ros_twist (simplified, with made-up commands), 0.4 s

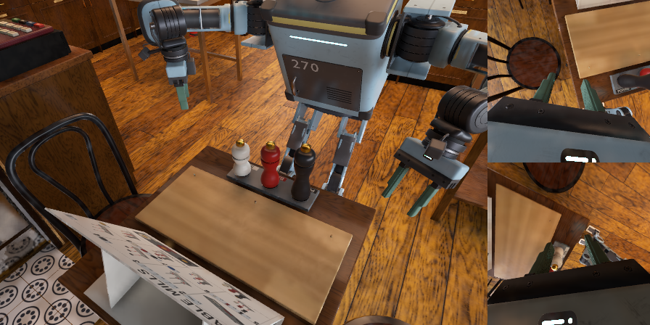R 465 -270 1003, 0 0 -100, -79 -62 0, 59. L 503 337 946, 43 -21 -88, -43 -90 0, 50. Base. Camera 1007 301 1430, -61 -43 -66, -54 84 -5

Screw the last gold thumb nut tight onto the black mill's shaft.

finished: true
